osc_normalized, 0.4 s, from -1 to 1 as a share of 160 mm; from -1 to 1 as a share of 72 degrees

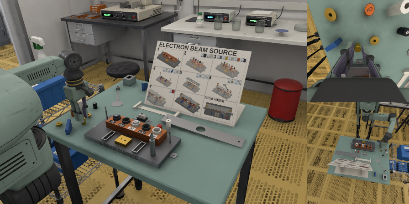R 627 278 40, 0 0 -100, 100 0 0, 23. Base. Camera 40 -482 595, 72 49 -49, 54 -84 -5

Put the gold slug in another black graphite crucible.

[-0.002, -0.002, 0.019, 0.000, 0.000, 0.000, 0.75, 0.000, 0.000, 0.000]
